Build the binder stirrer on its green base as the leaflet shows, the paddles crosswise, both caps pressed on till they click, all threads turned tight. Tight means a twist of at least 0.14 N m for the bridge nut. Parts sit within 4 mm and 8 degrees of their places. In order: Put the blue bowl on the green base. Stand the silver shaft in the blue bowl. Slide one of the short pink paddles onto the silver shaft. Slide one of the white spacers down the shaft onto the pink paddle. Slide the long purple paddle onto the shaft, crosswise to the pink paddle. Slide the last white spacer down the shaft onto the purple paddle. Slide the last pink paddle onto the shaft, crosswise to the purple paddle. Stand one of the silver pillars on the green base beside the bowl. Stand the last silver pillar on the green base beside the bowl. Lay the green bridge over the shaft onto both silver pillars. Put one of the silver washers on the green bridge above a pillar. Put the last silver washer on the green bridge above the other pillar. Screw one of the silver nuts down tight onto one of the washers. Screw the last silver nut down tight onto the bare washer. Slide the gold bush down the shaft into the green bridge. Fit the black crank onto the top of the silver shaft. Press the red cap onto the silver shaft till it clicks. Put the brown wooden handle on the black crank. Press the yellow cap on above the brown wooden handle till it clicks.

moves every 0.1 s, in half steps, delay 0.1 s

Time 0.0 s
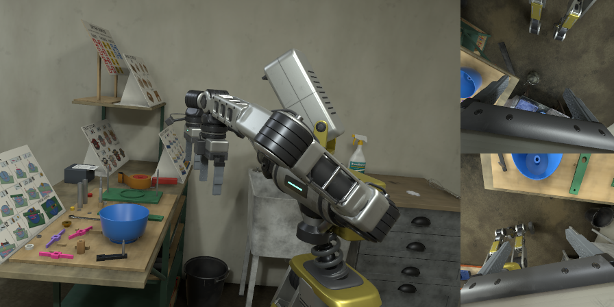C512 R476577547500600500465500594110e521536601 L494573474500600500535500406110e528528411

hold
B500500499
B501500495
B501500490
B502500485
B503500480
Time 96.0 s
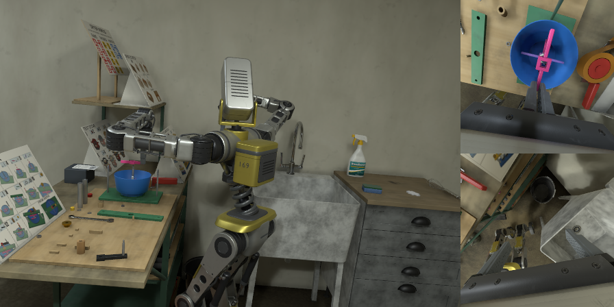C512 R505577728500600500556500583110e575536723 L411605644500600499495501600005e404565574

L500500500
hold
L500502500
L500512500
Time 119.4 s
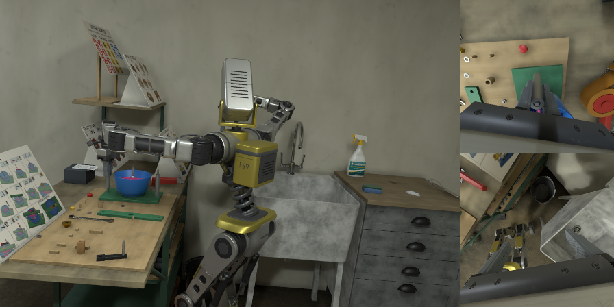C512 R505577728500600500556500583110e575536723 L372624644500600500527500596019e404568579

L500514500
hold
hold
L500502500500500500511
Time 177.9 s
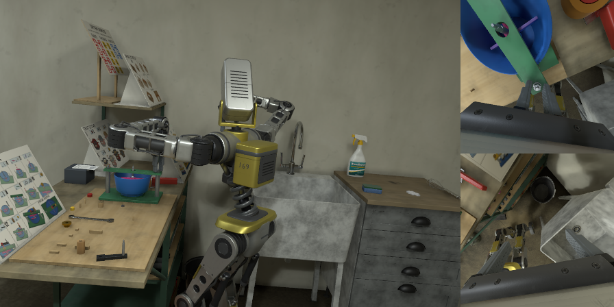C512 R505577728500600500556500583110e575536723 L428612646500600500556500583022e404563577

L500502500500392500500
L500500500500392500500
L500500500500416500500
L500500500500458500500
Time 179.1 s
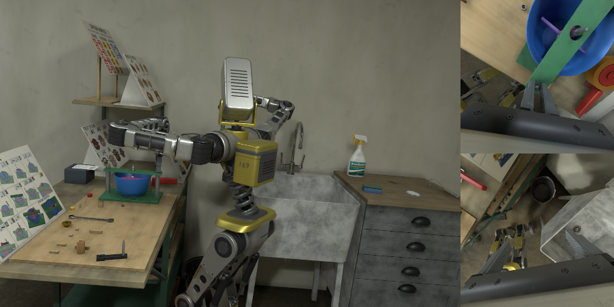C512 R505577728500600500556500583110e575536723 L428612645500600500463500593012e404561578

L500500500500598500500e499500497
L500500500500606500500
L500500500500608500500
L500500500500608500500
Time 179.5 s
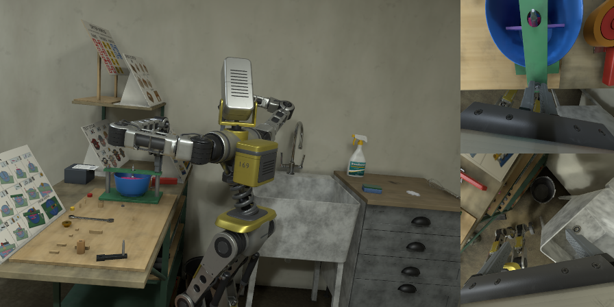C512 R505577728500600500556500583110e575536723 L428612646500600500533500595012e404562577

L500500500500608500500
L500500500500608500500
L500500500500608500500
L500500500500608500500
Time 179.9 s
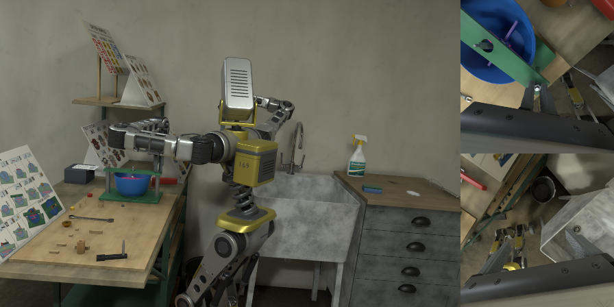C512 R505577728500600500556500583110e575536723 L428612646500600500591500542012e404564578

L500500500500608500500
L500500500500608500500e499500497
L500500500500610500500
L500500500500610500500
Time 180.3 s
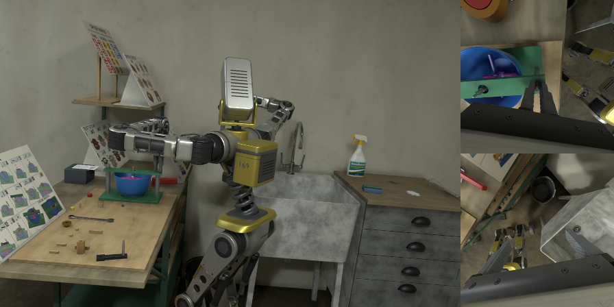C512 R505577728500600500556500583110e575536723 L428612646500600500593500464012e404565578

L500500500500608500500
L500500500500608500500
L500500500500608500500
L500500500500608500500
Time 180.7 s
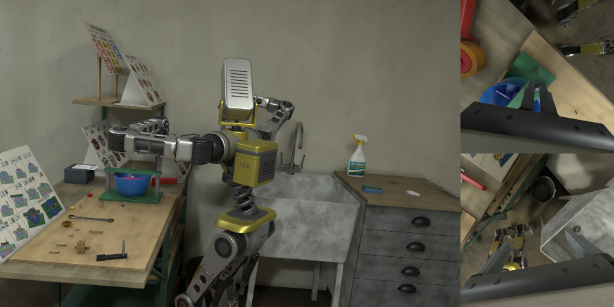C512 R505577728500600500556500583110e575536723 L428612646500600500538500407012e404566578

L500500500500608500500
L500500500500608500500e501500503
L500500500500608500500
L500500500500608500500
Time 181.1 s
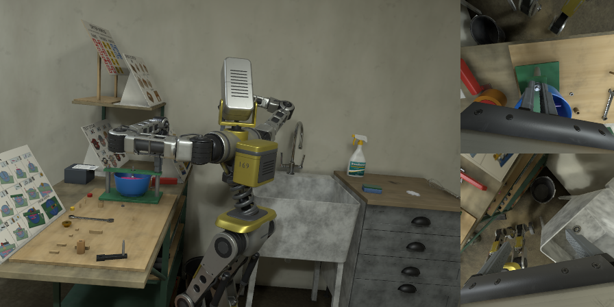C512 R505577728500600500556500583110e575536723 L428612645500600500460500408012e404568578

L500500500500610500500
L500500500500610500500
L500500500500608500500
L500500500500608500500e500498500
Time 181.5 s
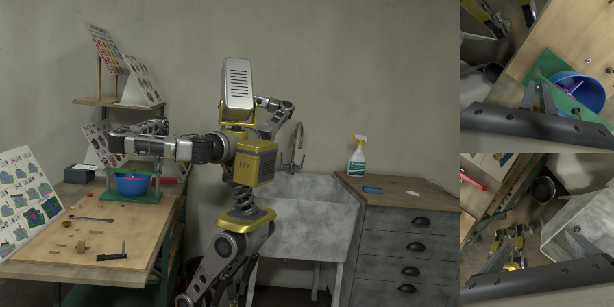C512 R505577728500600500556500583110e575536723 L428612645500600500406500466012e404569578

L500500500500584500500
L500500500500542500500
hold
hold
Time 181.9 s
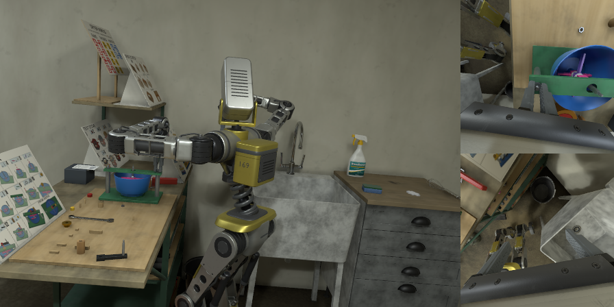C512 R505577728500600500556500583110e575536723 L428612645500600499401500514012e404569579

L500500500500500500510
hold
hold
hold
L500500500500492500500
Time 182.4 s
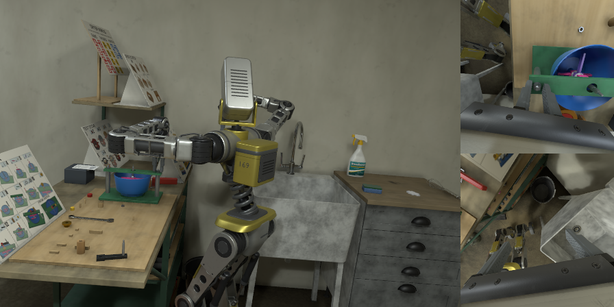C512 R505577728500600500556500583110e575536723 L428612645500600499401500514022e404569579

L500500500500454500500
L500500500500414500500
L500500500500396500500
L500500500500392500500
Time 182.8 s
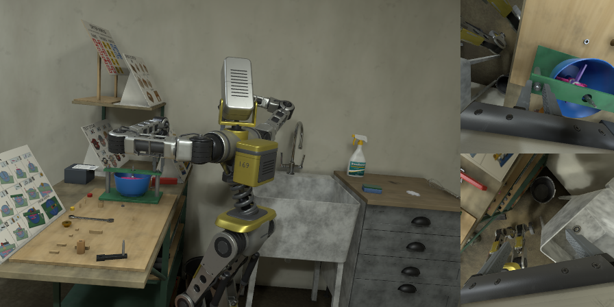C512 R505577728500600500556500583110e575536723 L428612645500600500402500482022e404569579

L500500500500392500500
Re498500499 L500500500500392500500e501490498
L500500500500392500500
L500498500500392500500
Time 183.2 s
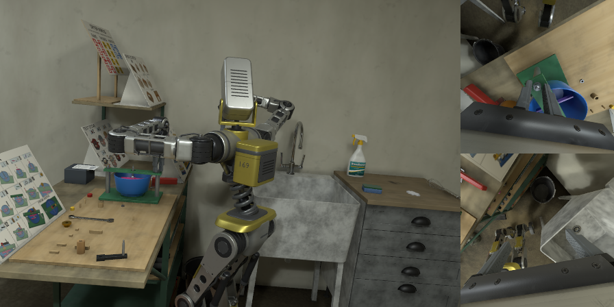C512 R505577728500600500556500583110e575536723 L428612645500600500445500417022e404568578

L500498500500392500500
L500500500500392500500
L500500500500392500500
L500500500500392500500
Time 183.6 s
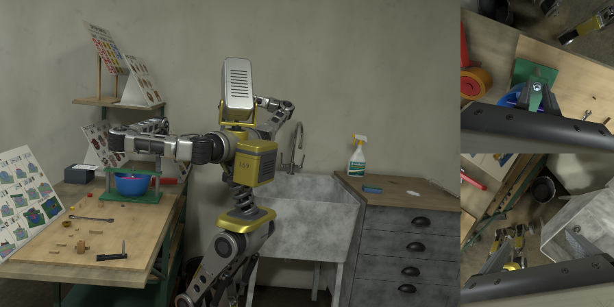C512 R505577728500600500556500583110e575536723 L428612645500600500522500402022e404567578

L500500500500392500500e501488498
L500500500500392500500
L500500500500390500500
L500500500500390500500
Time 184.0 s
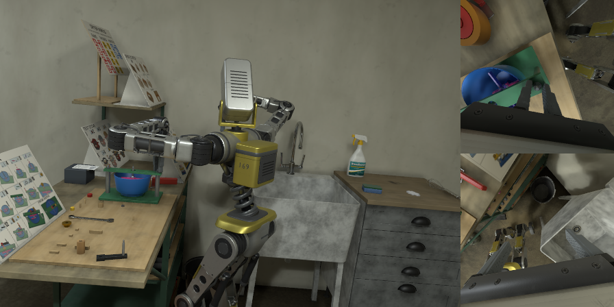C512 R505577728500600500556500583110e575536723 L428612646500600500585500448022e404565578

L500502500500392500500
L500500500500392500500
L500500500500392500500
L500500500500392500500
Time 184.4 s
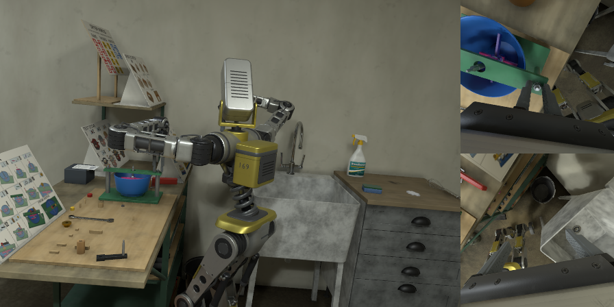C512 R505577728500600500556500583110e575536723 L428612646500600500597500526022e404564577

L500500500500392500500
L499500502500392500500
L500500500500392500500e502484501
L500500500500392500500
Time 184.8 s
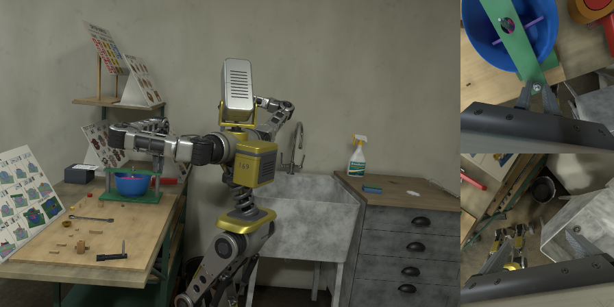C512 R505577728500600500556500583110e575536723 L428612646500600500548500588022e404564577

L500500500500392500500
L500500500500400500500
L500500500500436500500
hold
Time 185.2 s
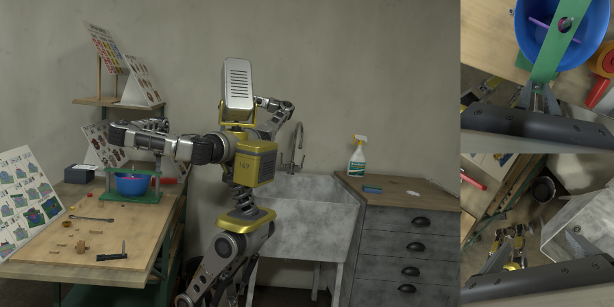C512 R505577728500600500556500583110e575536723 L428612646499600500472499596022e404561577

hold
L500500500500500500478
hold
hold
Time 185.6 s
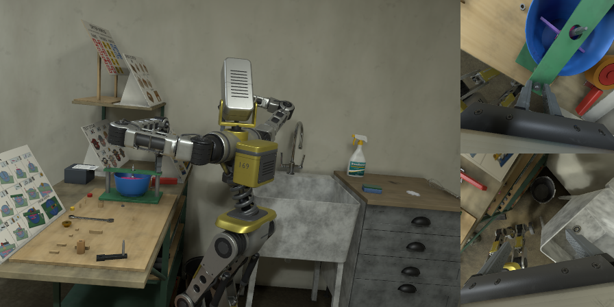C512 R505577728500600500556500583110e575536723 L428612646499600500462499593016e404561577

hold
L500500500500508500500
L500500500500542500500
L500500500500580500500
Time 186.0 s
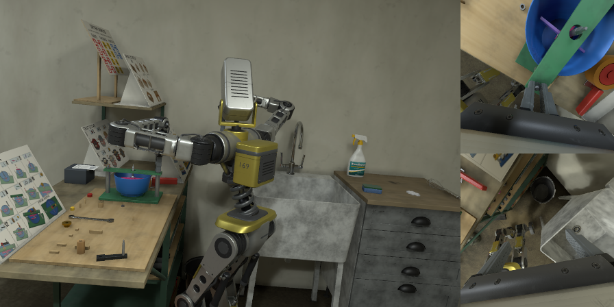C512 R505577728500600500556500583110e575536723 L428612645499600500464500593012e404561577

L500500500500600500500
L500500500500604500500
L500500500500602500500
L500500500500602500500
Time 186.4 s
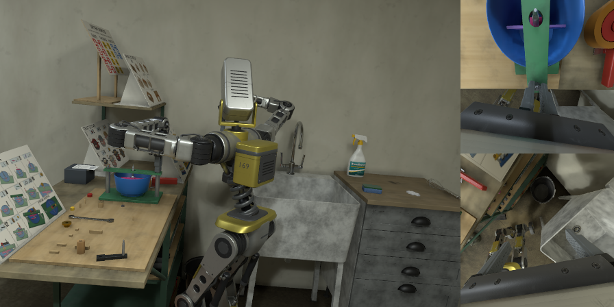C512 R505577728500600500556500583110e575536723 L428612646500600500530500595012e404563577

L500500500500602500500e500500500
L500500500500604500500
L500500500500604500500
L500500500500602500500
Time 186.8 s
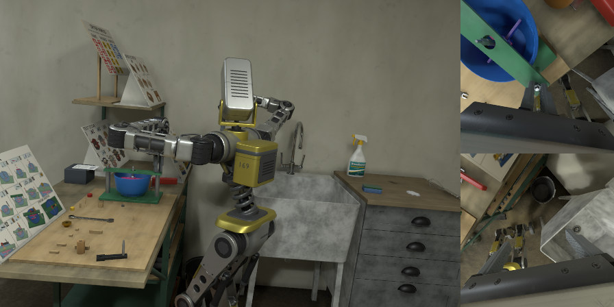C512 R505577728500600500556500583110e575536723 L428612646500600501588500548012e404564577

L500500500500602500500
L500500500500604500500
L500500500500604500500
L500500500500602500500
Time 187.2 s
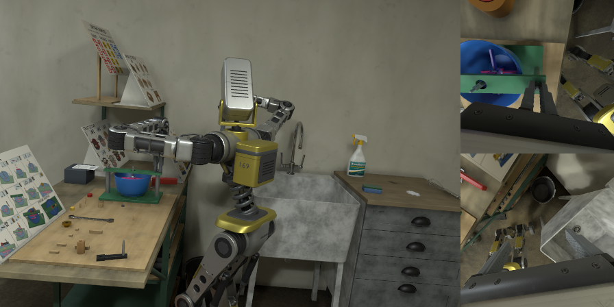C512 R505577728500600500556500583110e575536723 L428612646500600500597500474012e404566578

L500500500500602500500e500496500
L500500500500604500500
L500500500500604500500
L500500500500602500500
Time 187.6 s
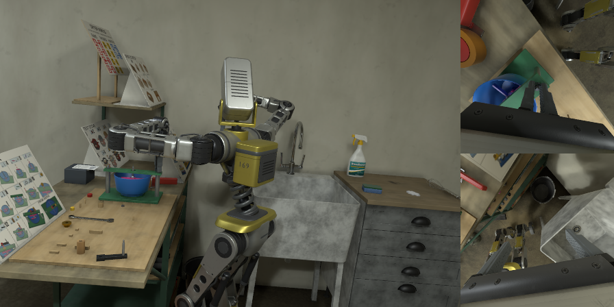C512 R505577728500600500556500583110e575536723 L428613646500600500551500414012e404566578

L500500500500602500500
L500500500500604500500
L500500500500604500500
L500500500500604500500
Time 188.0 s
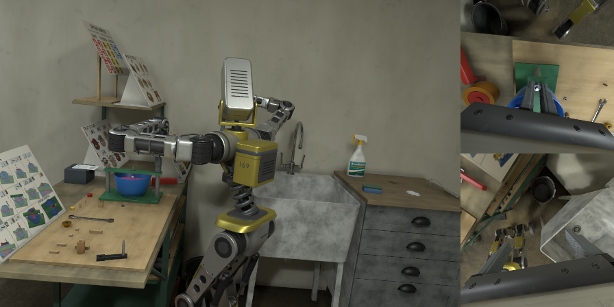C512 R505577728500600500556500583110e575536723 L428613645500600500478500403012e404567578

L500500500500604500500
L500500500500596500500
L500500500500562500500
hold
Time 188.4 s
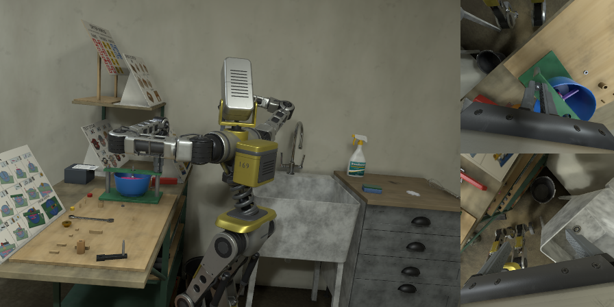C512 R505577728500600500556500583110e575536723 L428613645500600500418500443012e404569578

hold
hold
L500500500500536500500e500496500
L500500500500562500500
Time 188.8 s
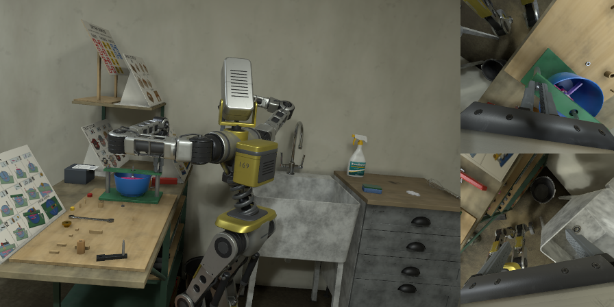C512 R505577728500600500556500583110e575536723 L428613646500600500413500451012e404569579

L500500500500548500500
hold
hold
hold
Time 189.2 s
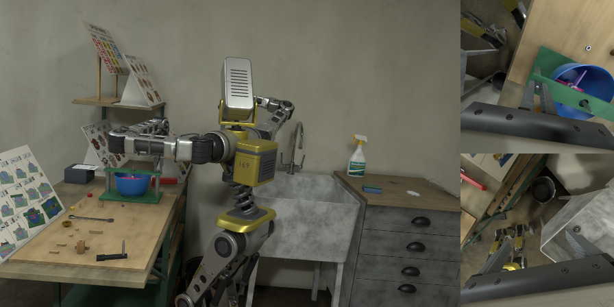C512 R505577728500600500556500583110e575536723 L428613646500600500402500479013e404569578

L500498500500502500512
hold
hold
hold
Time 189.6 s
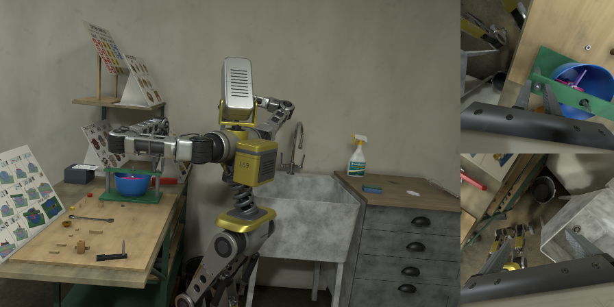C512 R505577728500600500556500583110e575536723 L428612646500600500402500480025e404568579

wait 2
L500482500
L498464499500496500500
L493460493500480500500
L487470487500460500500
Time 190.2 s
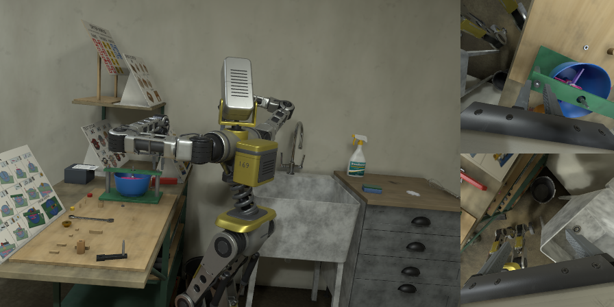C512 R505577728500600500556500583110e575536723 L428609645500600500402500479025e404567579

L482478480500444500500
L481482478500438500500
L480486476500436500500
L480488476500434500500e502488472
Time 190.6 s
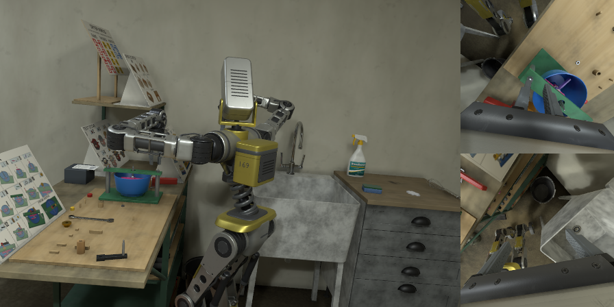C512 R505577728500600500556500583110e575536723 L424603642500600500416500445025e404564574

L480490476500434500500e503486471
L480492476500434500500
L479494478500434500500
L479496478498434499503
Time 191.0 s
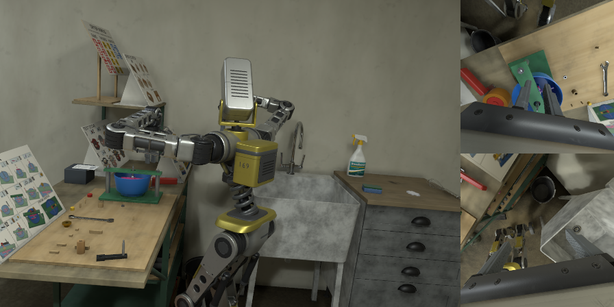C512 R505577728500600500556500583110e575536723 L420601637500600500453500412025e405562568

L480498476498436499500
L480500476500436500500
L480500476500434500500
L480502476500434500500
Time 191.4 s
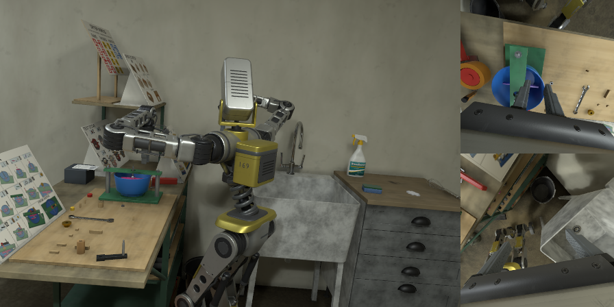C512 R505577728500600500556500583110e575536723 L415600632501600500499500400028e405562562

L480506476500434500500e506496473
L480508476500434500500e507496476
L480508479500434500500e506502477
L480512479500436500500e506506477
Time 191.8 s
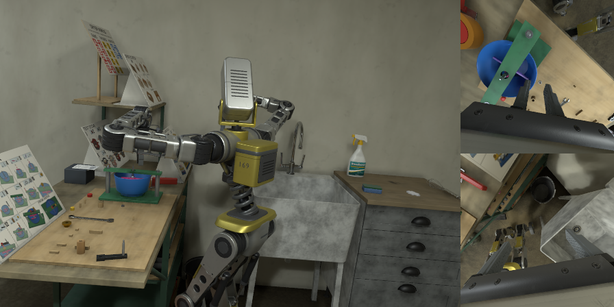C512 R505577728500600500556500583110e575536723 L411601627501600500547500412028e406561556

L480516476500436500500e507506476
L480520476499434502500e507506476
L480526476499434502500e508506474
L480530476500434500500
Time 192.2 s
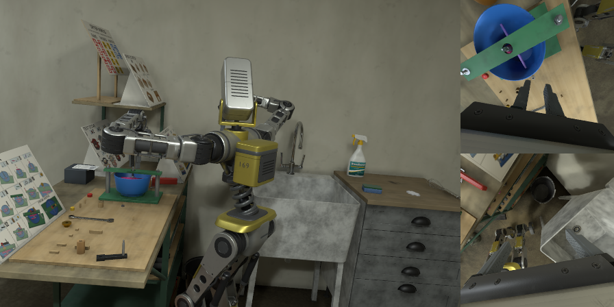C512 R505577728500600500556500583110e575536723 L407605622500600500583500445028e408563551

L479536478500434500500
L479548478500434500500
L480566476500436500500
L481582478500440500500
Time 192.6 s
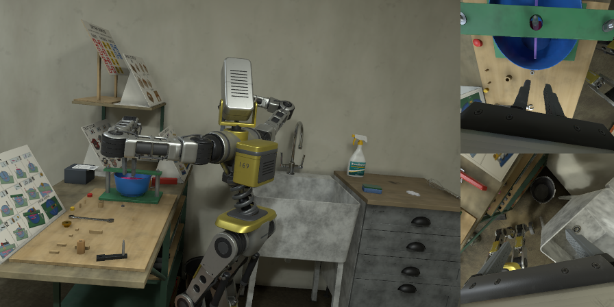C512 R505577728500600500556500583110e575536723 L402613617500600500600500491028e409566546

L485594483500452500500
L491594489500468500500
L495574494502484501500
L498550499502494501500
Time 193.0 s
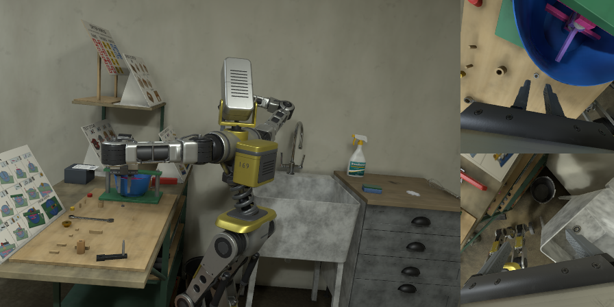C512 R505577728500600500556500583110e575536723 L399632613501600500596499527028e411572543

L500524500
hold
hold
hold
hold
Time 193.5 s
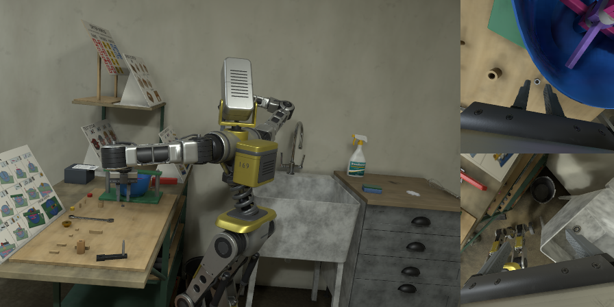C512 R505577728500600500556500583110e575536723 L399639613500600501596499529028e411575542

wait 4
L500514500499498502500
L499528502497496501500
L502530501498496499500e496502509
L500524500500498500500
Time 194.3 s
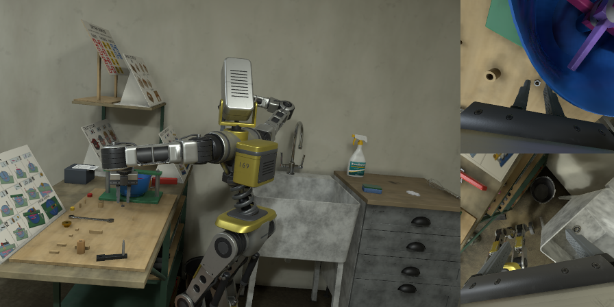C512 R505577728500600500556500583110e575536723 L399642613500600500595500531028e411576543

L500514500
hold
hold
L500500500500500500472
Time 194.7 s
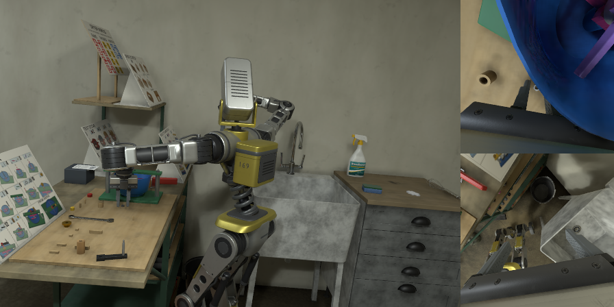C512 R505577728500600500556500583110e575536723 L399645613500600500595500531028e411576544

hold
hold
hold
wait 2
L500480500
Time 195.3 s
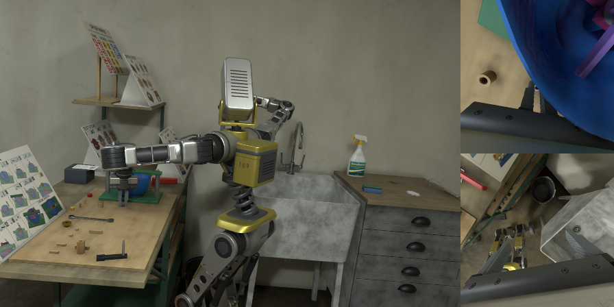C512 R505577728500600500556500583110e575536723 L399645613500600500595500532012e411576544

L500456500
L499430502500498500500
L498414503500494500500
L494398508500482500500
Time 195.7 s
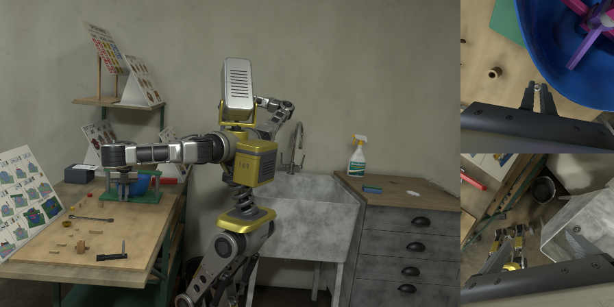C512 R505577728500600500556500583110e575536723 L399636613500600500595500532012e411573543

L488390514500466500500
L481398524498450499500
L480416530498438499500
L478436531500434500500e487468540
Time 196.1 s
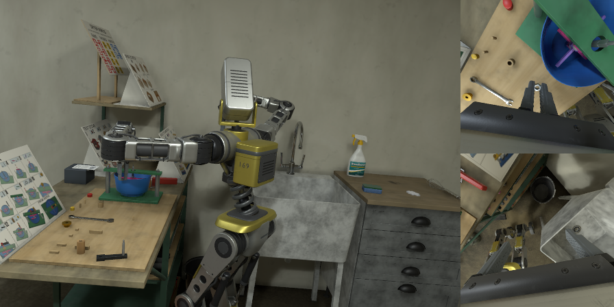C512 R505577728500600500556500583110e575536723 L396614616500600500585500553012e409567546

L477452530500434500500
L477466530500432500500
L476476532500432500500
L477480530499432502500
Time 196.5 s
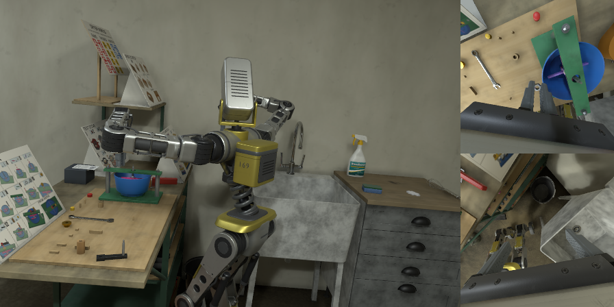C512 R505577728500600500556500583110e575536723 L391603623501600500548500588012e407561554

L477486530499432502500
L477492530500432500500
L477496530500434500500
L477498530502434501500
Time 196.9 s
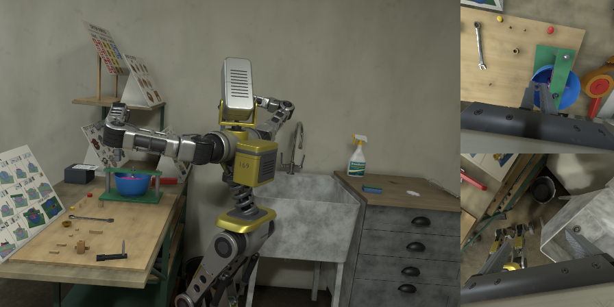C512 R505577728500600500556500583110e575536723 L386600630501600499499501600012e406559562

L477502530502432501500
L477506530500432500500
L477508530499432502500e498490538
L477512530499432502500
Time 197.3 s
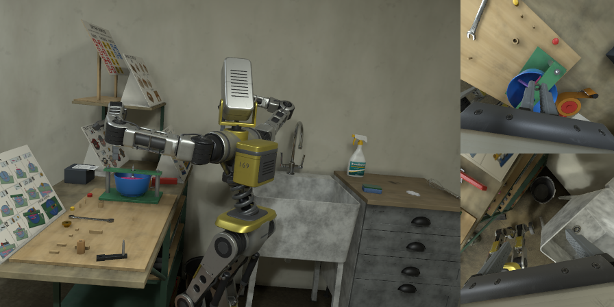C512 R505577728500600500556500583110e575536723 L382600636501600500451500587012e405559570

L478512531502434501500
L480518530500438500500
L479520527500442500500
L484520520500454500500
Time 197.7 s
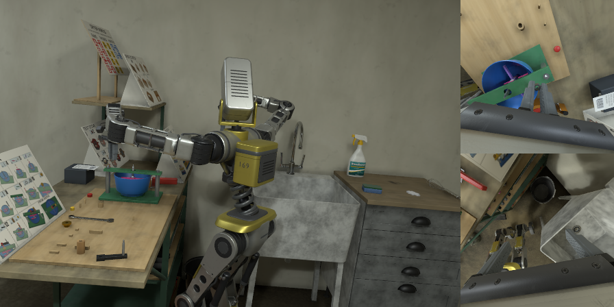C512 R505577728500600500556500583110e575536723 L377603643501600500416501554012e405558578

L488520514500468500500
L495512507502484501500
L499504502502494501500
hold
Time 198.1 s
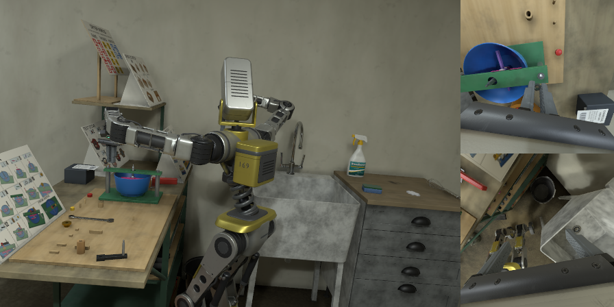C512 R505577728500600500556500583110e575536723 L374607646501600500405500531012e405560582

hold
hold
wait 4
L495502494
L489504488
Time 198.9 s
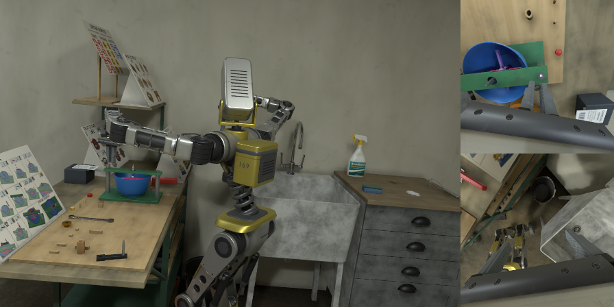C512 R505577728500600500556500583110e575536723 L374607646500600500405500530012e405560581

L489508485
L491510489
L495508494
hold
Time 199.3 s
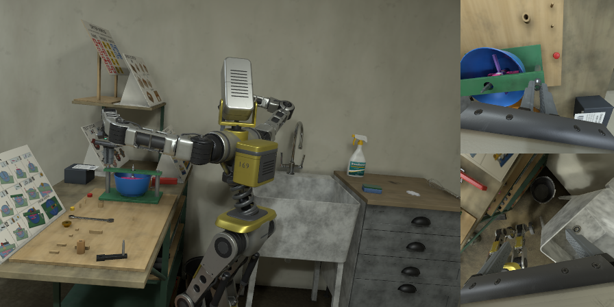C512 R505577728500600500556500583110e575536723 L372608644500600501405500530012e405560579

hold
hold
L500506500
L500512500
L501516498
